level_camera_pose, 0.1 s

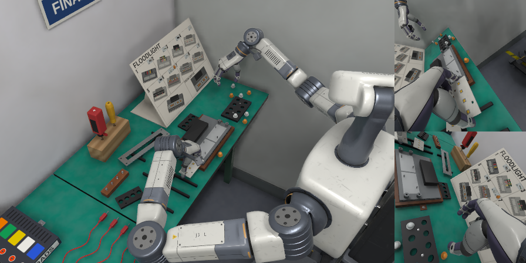R 133 925 1195, 0 100 0, -97 0 -24, 63, tips 15 8 124, 24 86 125, 6 86 125, -10 40 66, -22 39 59. L -20 996 783, 0 100 0, -53 0 -85, 64, tips 15 6 124, 16 -101 125, 6 -44 66, -10 -41 59, -22 -41 54. Base. Camera 1068, 0 72 69, 100 0 0
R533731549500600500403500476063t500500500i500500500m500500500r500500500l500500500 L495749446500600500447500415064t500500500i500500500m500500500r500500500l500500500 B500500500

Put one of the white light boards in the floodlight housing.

L500748458500600500447500415049t500492501i500507502
